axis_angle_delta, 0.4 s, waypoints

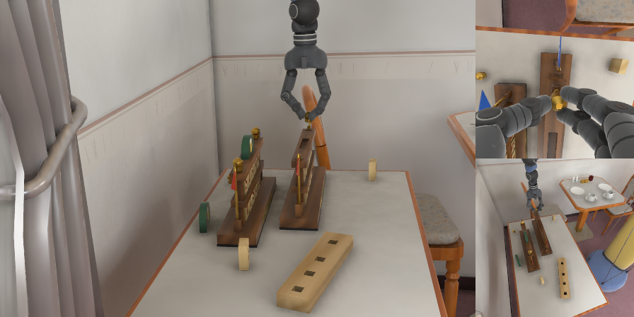R 629 -617 200, -1 1 -100, -95 30 2, 7, tips 0 -15 174, 15 16 177, -15 13 176. Base. Camera 978 854 541, -10 -95 -29, -99 12 -5

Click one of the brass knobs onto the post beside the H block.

position: -0.1 -0.5 -0.8; rotation: 0.69 -0.72 0.01 0.5; gripper: 0.0; thumb: 0.0 3.2 -1.9; index: 0.0 -2.9 -1.5; middle: 0.0 -2.4 -1.2
